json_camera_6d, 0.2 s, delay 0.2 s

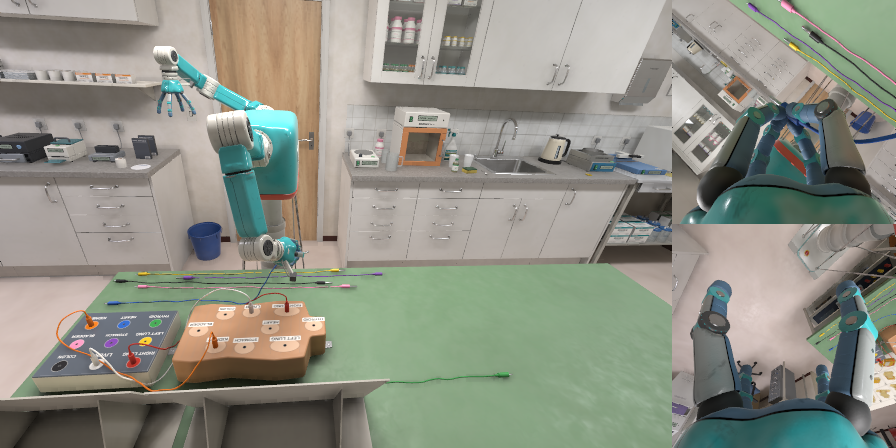R -693 -488 1348, -4 88 47, 9 47 -88, 126, tips 0 -73 123, 72 0 123, 0 72 123, -72 0 123. L -122 93 987, 38 15 91, -20 98 -8, 3, tips 0 13 120, 5 0 122, 0 -4 121, -14 0 122. Base. Camera 1625, 5 -88 -47
{"right": {"position": [-0.693, -0.488, 1.348], "rotation": [0.995, -0.007, 0.100, 0.092, 0.468, -0.879], "gripper": 0.126, "thumb": [0.000, -0.073, 0.123], "index": [0.072, 0.000, 0.123], "middle": [0.000, 0.072, 0.123], "ring": [-0.072, 0.000, 0.123]}, "left": {"position": [-0.122, 0.093, 0.987], "rotation": [0.905, 0.150, -0.398, -0.196, 0.977, -0.078], "gripper": 0.003, "thumb": [0.000, 0.013, 0.120], "index": [0.005, 0.000, 0.122], "middle": [0.000, -0.004, 0.121], "ring": [-0.014, 0.000, 0.122]}, "base": [0.000, 0.000, 0.000]}

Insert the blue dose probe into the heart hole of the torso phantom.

{"right": {"position": [-0.692, -0.489, 1.348], "rotation": [0.995, -0.008, 0.100, 0.092, 0.468, -0.879], "gripper": 0.126, "thumb": [0.000, -0.073, 0.123], "index": [0.072, 0.000, 0.123], "middle": [0.000, 0.072, 0.123], "ring": [-0.072, 0.000, 0.123]}, "left": {"position": [-0.150, 0.109, 0.926], "rotation": [0.921, 0.386, -0.059, -0.379, 0.847, -0.373], "gripper": 0.000, "thumb": [0.000, -0.007, 0.107], "index": [-0.027, 0.000, 0.093], "middle": [0.000, 0.026, 0.093], "ring": [0.018, 0.000, 0.097]}, "base": [0.000, 0.000, 0.000]}
